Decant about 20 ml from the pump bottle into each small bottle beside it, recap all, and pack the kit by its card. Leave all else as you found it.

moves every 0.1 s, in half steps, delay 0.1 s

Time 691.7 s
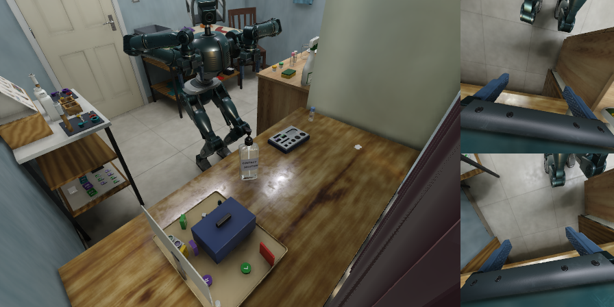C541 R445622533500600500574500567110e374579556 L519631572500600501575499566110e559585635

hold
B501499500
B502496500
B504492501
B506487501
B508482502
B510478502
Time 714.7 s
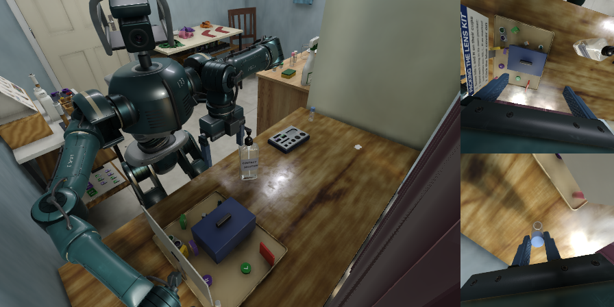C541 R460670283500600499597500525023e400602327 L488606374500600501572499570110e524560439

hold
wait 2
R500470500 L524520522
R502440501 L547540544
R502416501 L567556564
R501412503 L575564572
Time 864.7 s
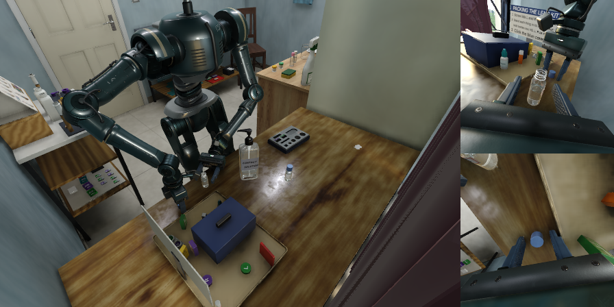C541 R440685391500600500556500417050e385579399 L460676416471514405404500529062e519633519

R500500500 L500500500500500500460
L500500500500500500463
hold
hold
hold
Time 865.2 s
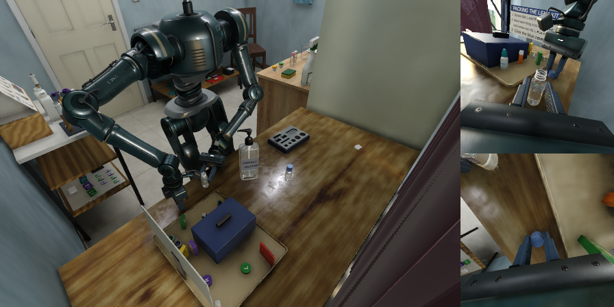C541 R440685391500600500556500417023e385579399 L460676416471514405404500529027e519633519

hold
hold
hold
hold
R510474512500486500500
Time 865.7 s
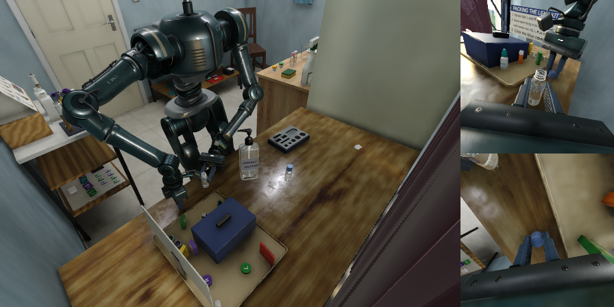C541 R440685391500600500556500417023e385579399 L460676416471514405404500529026e519633519

R523450528500470500500
R541434550500446500500
R555432568500428500500
R562430579502418501500
R560432579502418501500
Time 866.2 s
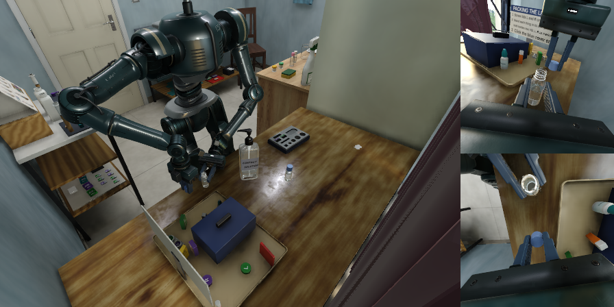C541 R451669405500600499589500454023e386577398 L460676416471514405404500529026e519633519

R558440573502420501500
R552454567500424500500e554498478
R537496548500448500500e552508481
R522530528500474500500
R506534511
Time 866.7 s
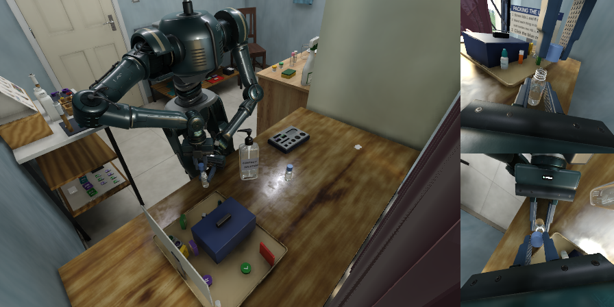C541 R462663420499600499600501507023e398579394 L460676416471514405404500529026e519633519

R501514503
hold
R500500500
hold
R502500494
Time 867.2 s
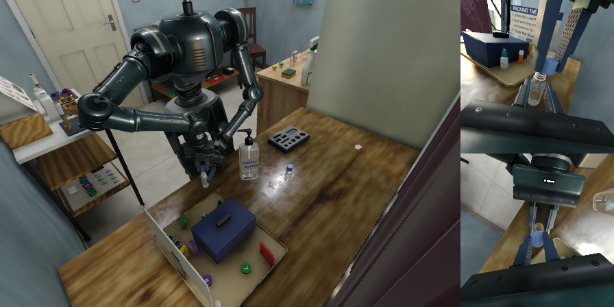C541 R462665420500600499600500507023e399580394 L460676416471514405404500529026e519633519

R504500491
R504500489
R504502491
R501506496
R500510500
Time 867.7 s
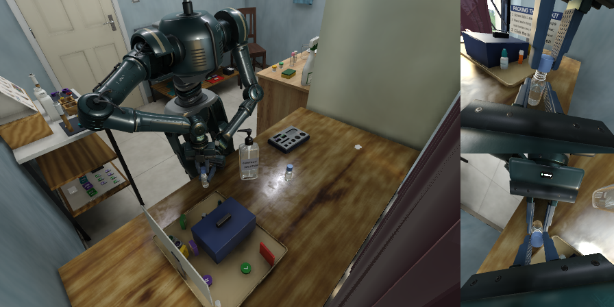C541 R463665418500600499600500507023e399579394 L460676416471514405404500529026e519633519

R500510500
R500510500
R500500500
hold
hold
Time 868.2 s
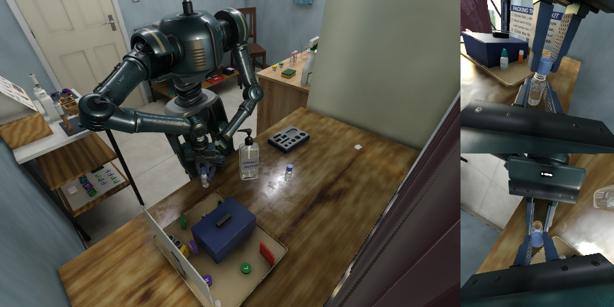C541 R463666418500600499600500507023e399580394 L460676416471514405404500529026e519633519

hold
hold
hold
hold
hold
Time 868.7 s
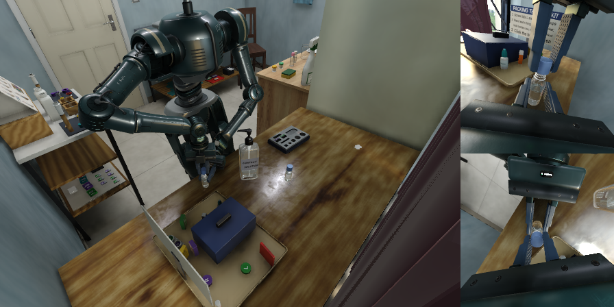C541 R463666418500600499600500507023e399580394 L460676416471514405404500529026e519633519

R500502500
R500504500
R500506500
hold
hold
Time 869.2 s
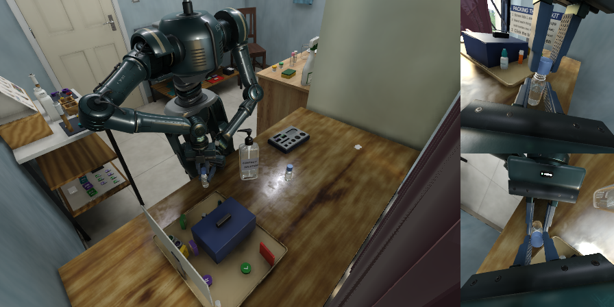C541 R463666418500600499600500507023e399580394 L460676416471514405404500529026e519633519

hold
hold
R499504502
R500504500
R503504499
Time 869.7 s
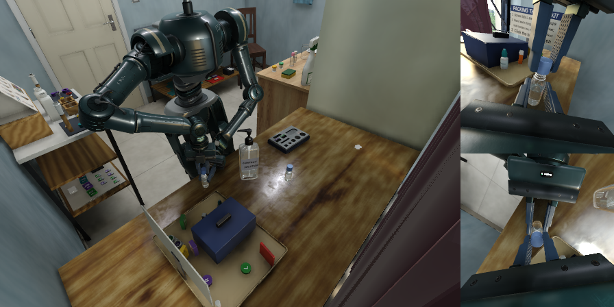C541 R463666418500600499600500507023e399580394 L460676416471514405404500529026e519633519

R501506498
R499506497
hold
R496504499
R494504498
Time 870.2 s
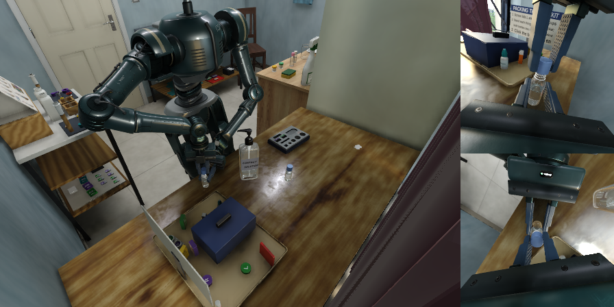C541 R463666418500600499600500507023e399580394 L460676416471514405404500529026e519633519

R496506500
hold
R496506505502500501500
R498506506
R500506506
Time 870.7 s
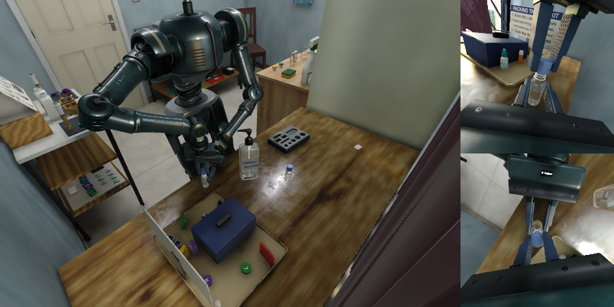C541 R463666418500600499600500507023e399580394 L460676416471513405404500529026e519633519

R502506507
hold
R503506503
R502504501
R503504499
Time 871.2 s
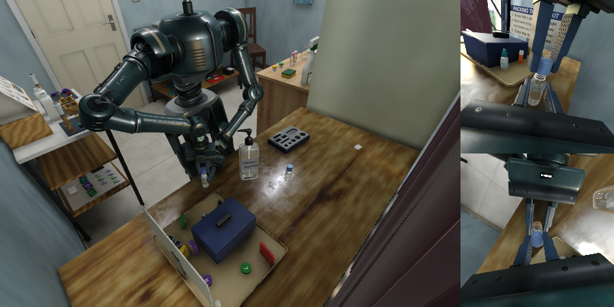C541 R463666419500600499600500507023e399580394 L460676416471513405404500529026e519633519

R503506497
R502506494
R501504492
R499504491
R498504493
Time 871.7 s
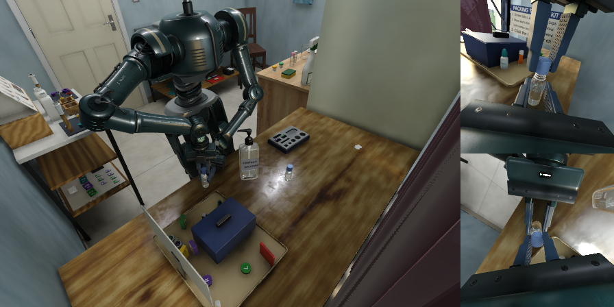C541 R463666418500600500600500507023e399580394 L460676416471514405404500529026e519633519

R496506494
R493506495
R493506497
R493506502
hold
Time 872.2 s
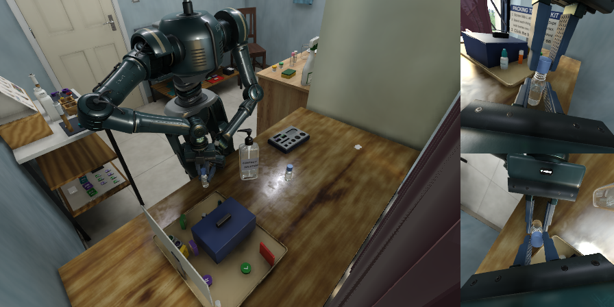C541 R463666417500600500600500507023e398580394 L460676416471514405404500529026e519633519

R492506503
R497502503
R499502502
R500504500
R500506500
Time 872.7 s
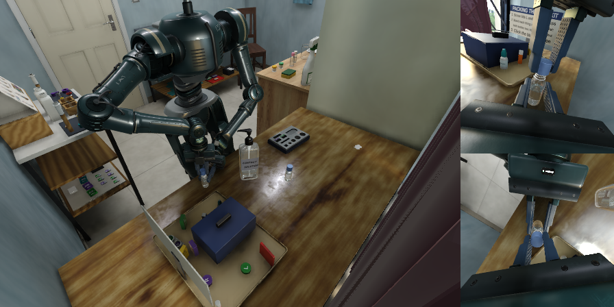C541 R462667418500600500600500507023e398580394 L460676417471514405404500529026e519633519

R500506500
R499506502
R500506500
R500506500500500500500
hold
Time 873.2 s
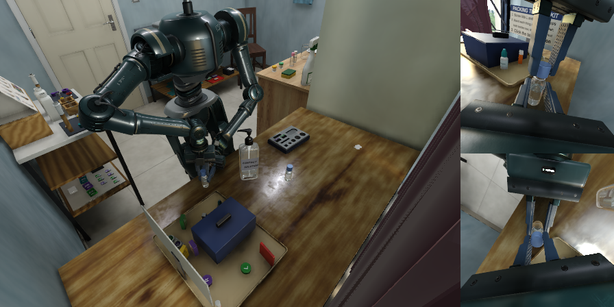C541 R462668418500600500600500507023e399581394 L460676416471514405404500529026e519633519

R500504500
R499504502500500500500
R500506500
R500508500500500500500
hold
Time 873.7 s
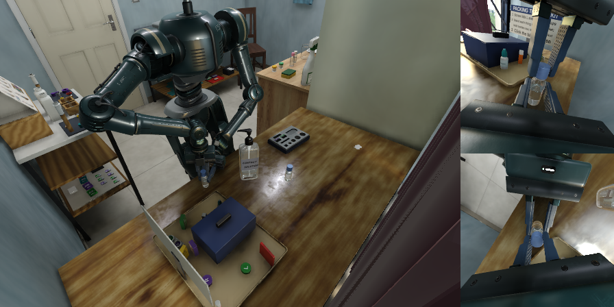C541 R463669418501600499600500507023e399581394 L460676416471514405404500529026e519633519

R500506500
hold
R498504499
hold
R500500500 L500500500500500500500
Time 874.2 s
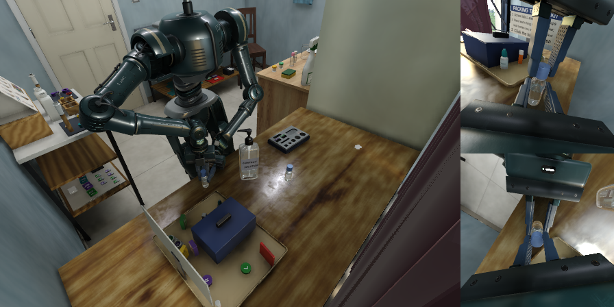C541 R462669418501600499600499507023e399581394 L460676416471514405404500529026e519633519

hold
hold
hold
hold
R500500500500546500500
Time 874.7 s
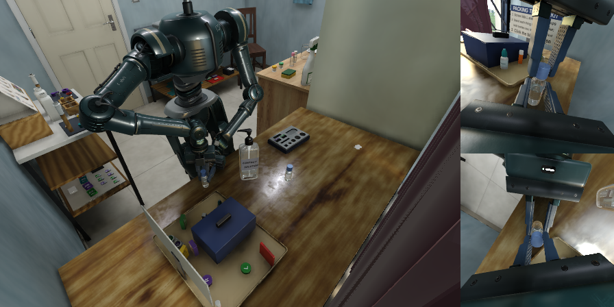C541 R463669418501600499600499507023e399581394 L460676417471514405404500529026e519633519

R500500500500592500500
R500500500500612500500
R500500500499614497500
R500502500499614497500
R500502500499614497500e497502501
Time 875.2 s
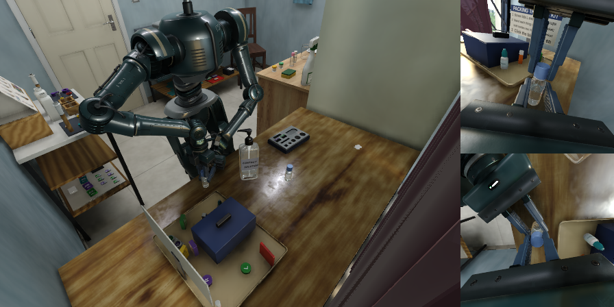C541 R462669418501600499557499418023e397584395 L460676417471513405404500529026e519633519

R503500499498614499500
R503500499500614500500
R501502498499614497500
R501502498499616497500
R501500498498616499500
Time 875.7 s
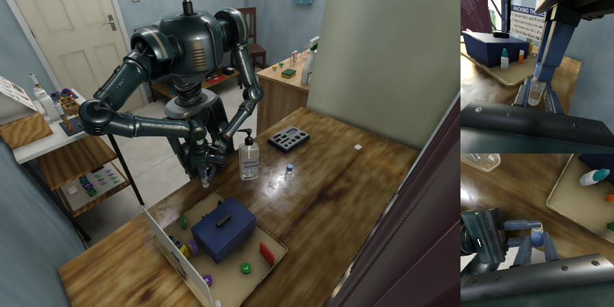C541 R462669418501600500469500405023e396586396 L461676416471513405404500529026e519633519

R501500498498614499500
R501500498498614499500e499504502
R501502498498614499500
R501502498498616499500
R501502498498616499500
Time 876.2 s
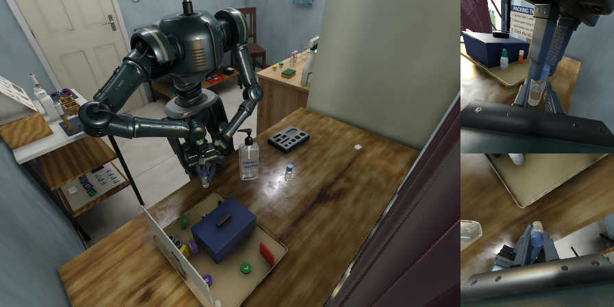C541 R463669418501600500401501487023e395588397 L460676416471513405404500529026e519633519

R501500498498614499500
R501500498497614501500
R501502498500614500500e501506503
R501502498500608500512
R499502497500570500500
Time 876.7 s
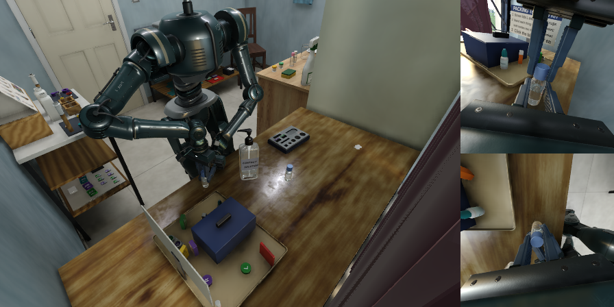C541 R463669418501600499429501571027e394590398 L460676416471514405404500529026e519633519

R500500500499526502500
R500500500
R499500502500492500500
R499500502500458500500
R500500500500418500500
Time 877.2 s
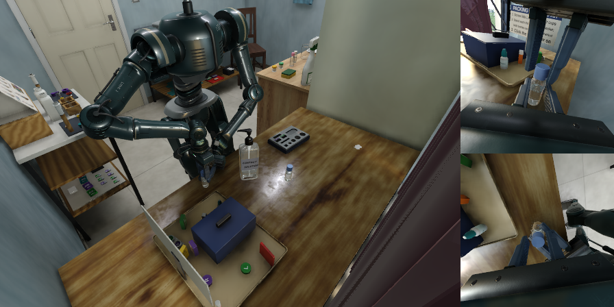C541 R462669418501600499429501571035e394590398 L460676417471514405404500529026e519633519

R500500500500398500500
R500500500500402500500
R500500500499436502500
R500500500500474500500
hold
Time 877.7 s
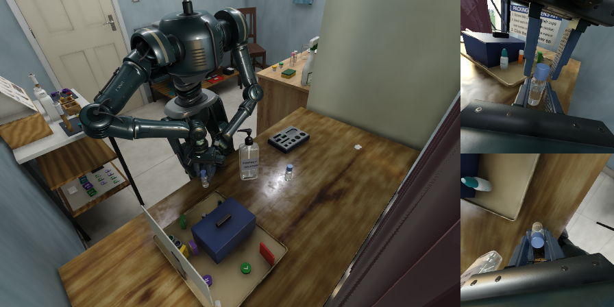C541 R463669418501600499401501513035e394589398 L460676416471514405404500529026e519633519

hold
hold
hold
R500500500499458502500e507492494
R500500500499416502500
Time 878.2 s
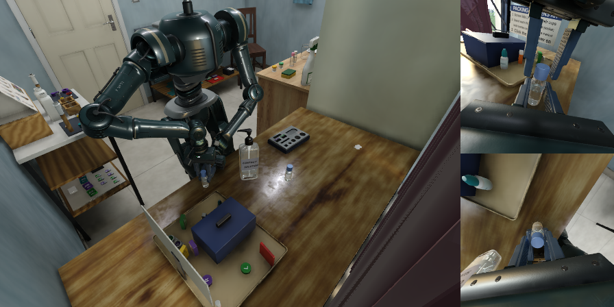C541 R462669418501600499400501494035e395589397 L460676416471514405404500529026e519633519

R500500500500394500500
R500500500502394501500
R500500500499394502500
R500500500499394502500
R500500500500394500500e504488495
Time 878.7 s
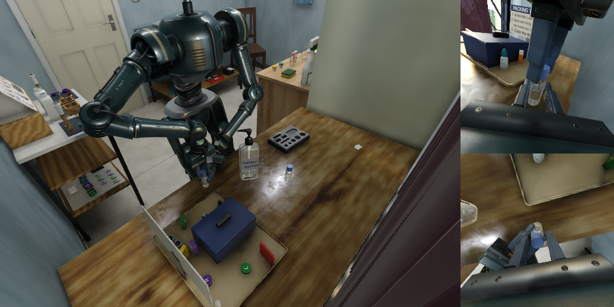C541 R462669418500600499439499420035e396587396 L460676416471514405404500529026e519633519

R500500500502394501500
R500500500501392503500
R500500500499394502500
R500500500500394500500
R500500500502394501500e504488495
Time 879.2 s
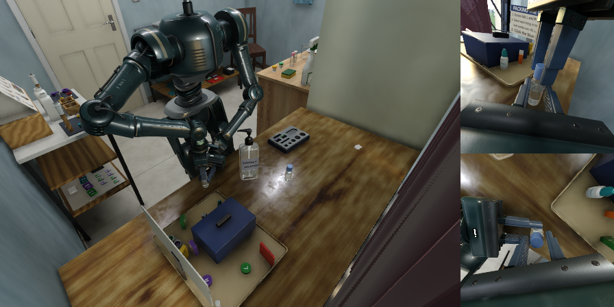C541 R462669418501600499530499405035e397585395 L460676416471514405404500529026e519633519

R500500500502394501500
R500500500499394502500
R500500500499396502500
R500500500500394500500
R500500500502392501500e507484494
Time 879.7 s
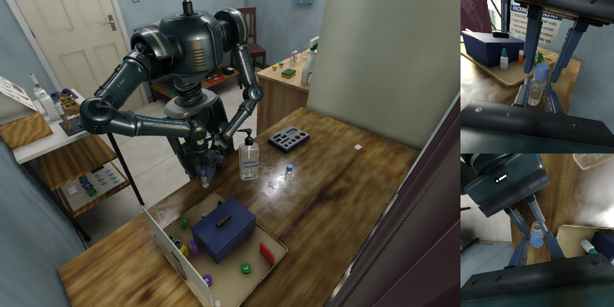C541 R463669418501600499595499468035e398583395 L460676416471514405404500529026e519633519

R500500500502392501500
R501500498499396502500
R500500500499394502500
R500500500499394502500
R500500500502402501500
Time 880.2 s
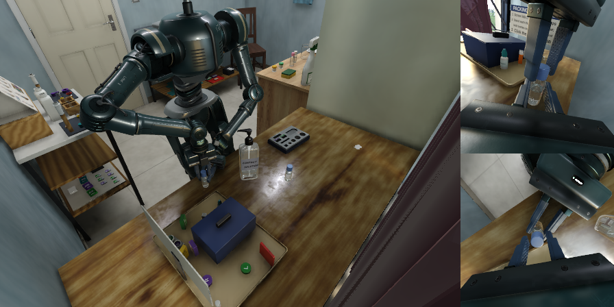C541 R463669418501600499575501567035e400580393 L460676416471514405404500529026e519633519

R500500500502436501500
R498500499500474500500
hold
R500500500500500500483
hold
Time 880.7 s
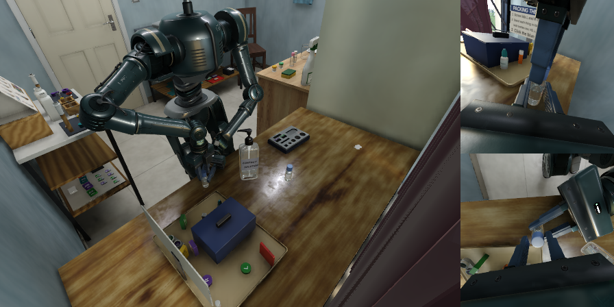C541 R462669418501600499560500580032e400580393 L460676416471514405404500529026e519633519

hold
hold
hold
hold
hold
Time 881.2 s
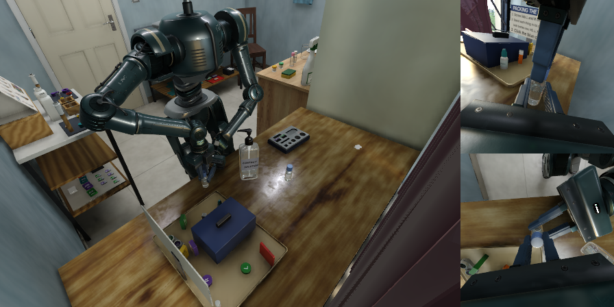C541 R463669418501600499560500580023e400580393 L460676416471514405404500529026e519633519

hold
R498500499
hold
hold
R498500499500546500500
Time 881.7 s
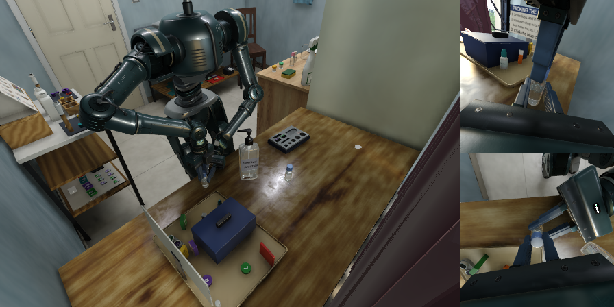C541 R462669418501600499560500580023e400580393 L460676416471514405404500529026e519633519

R498500499500590500500e499504502
R500500500498610499500
R500500500498612499500
R500500500500612500500
R498502499500610500500
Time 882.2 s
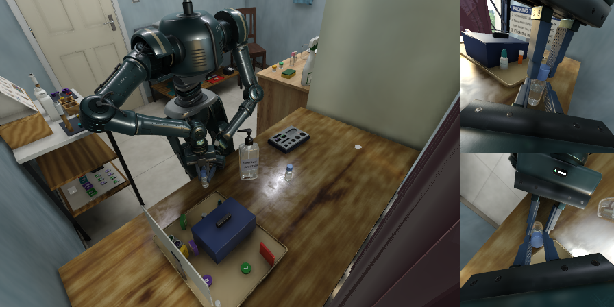C541 R462669418500600499600500491023e399582394 L460676416471514405404500529026e519633519

R500502500498610499500
R500500500498612499500e499504502
R500500500498612499500
R500500500498612499500
R500502500498610499500
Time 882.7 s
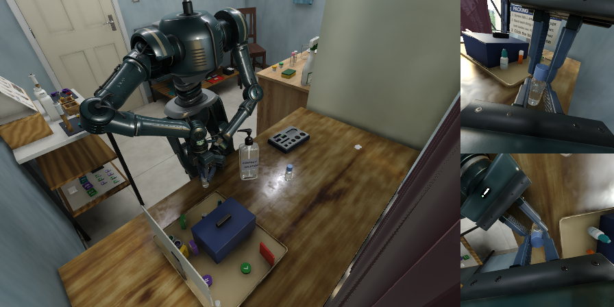C541 R462669418500600499546499411023e398584395 L460676416471513405404500529026e519633519

R501500498498612499500
R501500498498612499500
R501500498498612499500e497504501
R500500500498610499500
R501500498498608499500
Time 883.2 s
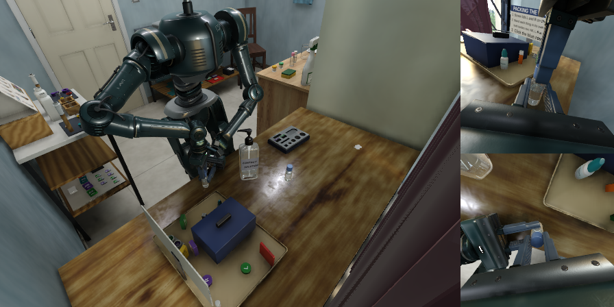C541 R462670418501600499459500409023e396586396 L460676416471513405404499529026e519633519

R500500500498590499500
R501500498498568499500
R501500498500556500500
R501500498500554500500
R500500500498554499500
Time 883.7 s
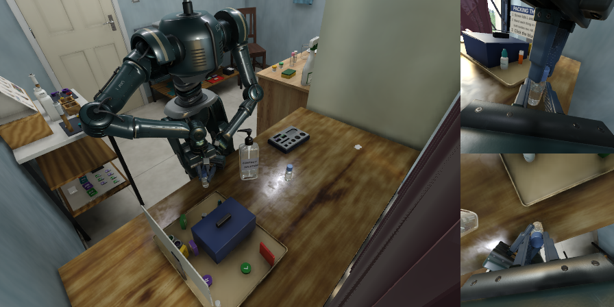C541 R462670418501600500413501452023e395588397 L460676416471514405404499529026e519633519

R500500500498554499500
R501500498500554500500e503498499
R501500498500552500500
R501500498498540499500
R501500498497528501500
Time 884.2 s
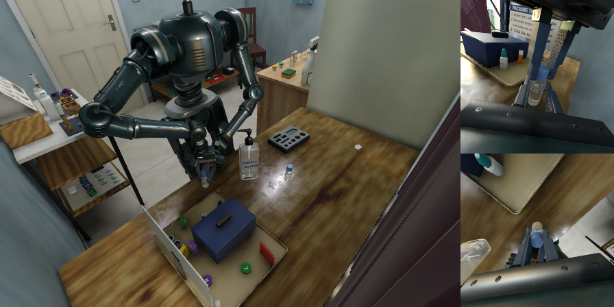C541 R462670418501600499400501493023e395588397 L460676416470514406405500530026e520633518

R500500500500494500500 L500500500500500500500
hold
hold
hold
hold
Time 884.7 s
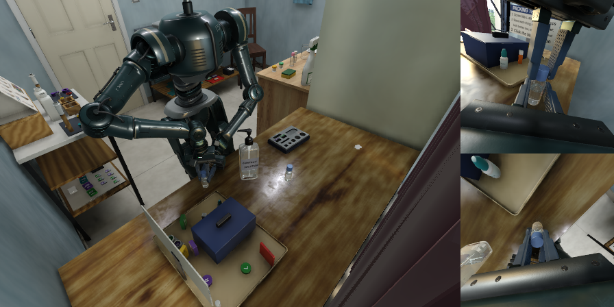C541 R462670418501600499400501491023e395588397 L460676416471514405404500529026e519633519

R500500500500498500511 L500500500500502500520
hold
hold
hold
R500490500 L505496510
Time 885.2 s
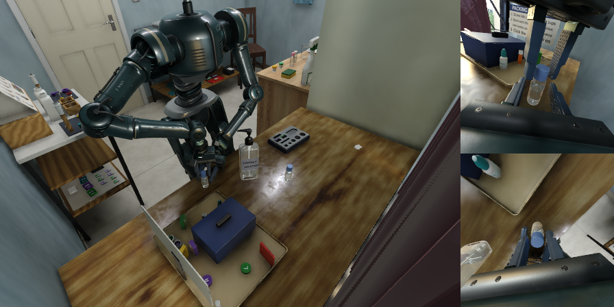C541 R462670418501600499400501491034e395588397 L460676416470514406405500530046e520633518

R499460497 L515490540
R498426489 L534480569500498500500
R494400470 L558468584500496500500
R491388451 L578458588500492500500
R486384441 L591454588498490499500e585472592
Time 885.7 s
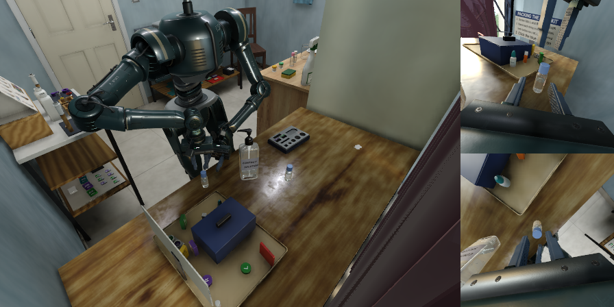C541 R461650412501600499400501490034e388579398 L471670433473514405404499527046e534633536

R485386439502500501500 L595452588498492499500e583460592
R487400446 L595452588497492501500e576452593
R490424458 L594452585499490502500
R496458477 L593452587500490500500
L595452588498492499500
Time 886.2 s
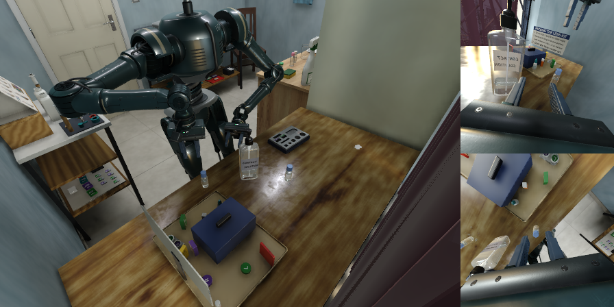C541 R458628400501600500400501490034e382572400 L496658456481514403402499519046e552620561

L595452588498492499500e541422601
L596454586499490502500e533412598
L594454585499490502500e519408595
L595454588498490499500e507402595
R500500500 L593454587498492499500
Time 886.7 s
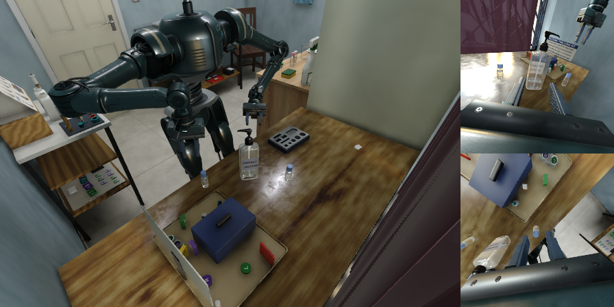C541 R458628400501600500400501490034e382572400 L523644481490514401401500510046e559597587

L593454587500492500500
L595454588500490500500
L595454588500490500500
L593454587499490502500
L595454588499490502500
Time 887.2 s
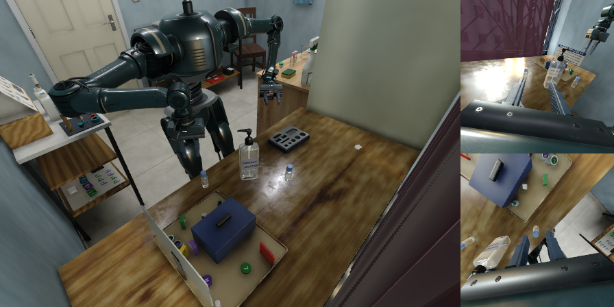C541 R458628400501600500400501490034e382572400 L545633502497514401400500503046e550572609

L594454585498492499500
L592456584498492499500
L581458578499492502500e455458528
L566466564499492502500
L538480534
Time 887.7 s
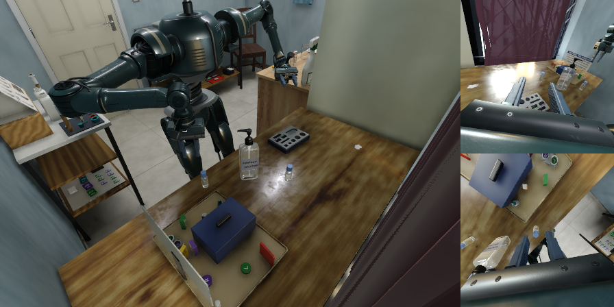C541 R458628400501600500400501490034e383572400 L567622522504514401400499496046e538558618

hold
hold
L500500500
hold
Re501492498
